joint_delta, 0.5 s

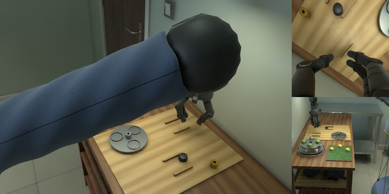R joints 123 39 -133 88 -69 27 26, 853 -380 90, -1 3 -100, -32 95 3, 38, tips 0 -31 176, 15 30 178, -15 30 178. Torso joints 578. Base. Camera 160 -738 710, 62 54 -57, 68 -74 3

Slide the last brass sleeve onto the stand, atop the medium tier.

R521603485537464459355500t500500500i500500500m500500500 T499 B500500500
